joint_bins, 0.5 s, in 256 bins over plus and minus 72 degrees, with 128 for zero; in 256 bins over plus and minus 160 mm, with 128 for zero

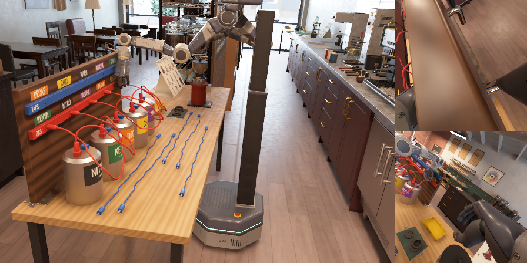R joints -24 -49 69 128 102 -66 -59, 288 -276 397, 37 30 -88, 78 41 47, 27, tips 15 26 124, 21 67 125, 4 68 126, -13 68 122, -27 70 110. L joints 3 53 7 44 -19 -92 90, 628 289 272, 14 -40 -91, 11 -90 41, 9, tips 9 -35 123, 21 -59 126, 3 -60 127, -13 -53 122, -29 -52 109. Torso joints 826. Base. Camera -45 1987 734, 13 -92 -37, -99 -15 4

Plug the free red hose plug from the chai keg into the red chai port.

129 128 128 128 129 128 127 71 128 128 128 128 128 128 128 128 128 128 128 128 128 128 128 128 123 128 136 128 123 127 0 126 136 137 129 121 132 128 124 130 128 124 129 127 125 128 128 128 128 128
